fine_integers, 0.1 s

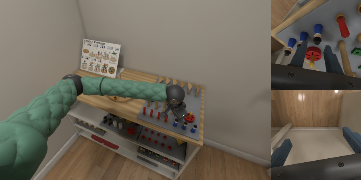R 549 -709 323, 0 0 -100, 0 100 0, 110. L 603 -139 88, 18 -29 -94, 85 53 0, 36. Base. Head 11 40. Camera 144 10 646, 75 15 -65, 19 -98 -1
54854,-70896,32332,-30,-31406,-6,11000,60331,-13949,8778,13757,24761,-2423,3639,0,0,0,1959,6954

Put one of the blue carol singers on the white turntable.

54872,-70888,32327,-28,-31413,9,11000,60394,-13987,8543,13751,24758,-2430,3639,-1,6,7,1953,6954
